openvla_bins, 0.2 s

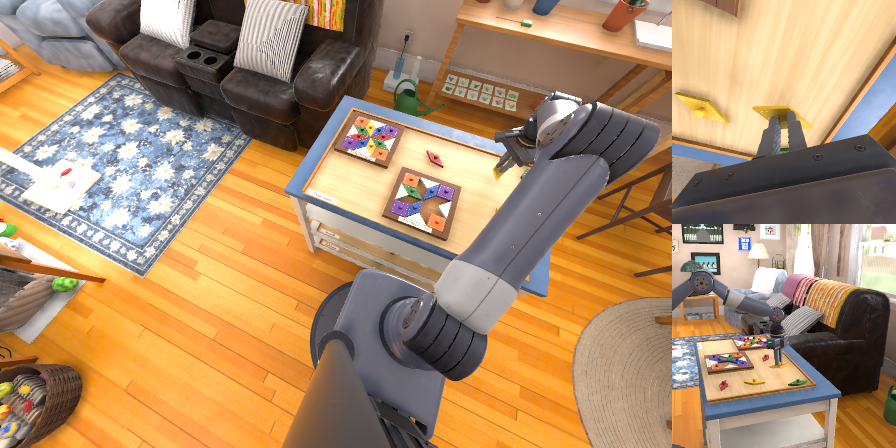R 566 -195 763, 8 40 92, -22 -89 40, 13. Base. Head 25 66. Camera 694, 0 -41 -91

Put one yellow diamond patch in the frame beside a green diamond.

83 136 124 128 121 114 0 128 128 128 128 128
